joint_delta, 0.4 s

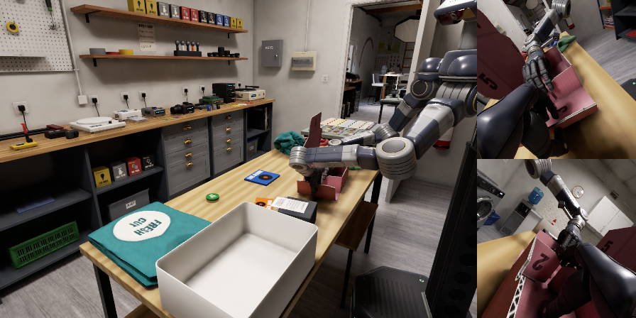R joints 44 34 -86 72 116 -46 -94, 451 50 842, 11 61 -79, 12 78 62, 73, tips 15 3 123, 21 92 125, 4 92 125, -12 93 122, -28 94 107. L joints 46 61 -89 58 115 -80 -89, 468 168 848, -16 -19 -97, 9 97 -21, 9, tips 16 -23 106, 20 -51 106, 6 -43 72, -10 -40 65, -21 -39 58. Torso joints 615. Base. Camera 384 1221 1336, 36 -87 -33, -93 -38 -1

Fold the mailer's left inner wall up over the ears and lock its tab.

R495497502489502498496513t501487499i501500500m500500500r500500499l500488503 L507526497535517500533491t503478493i503518490m500500496r500500496l501499497 T499 B500500500
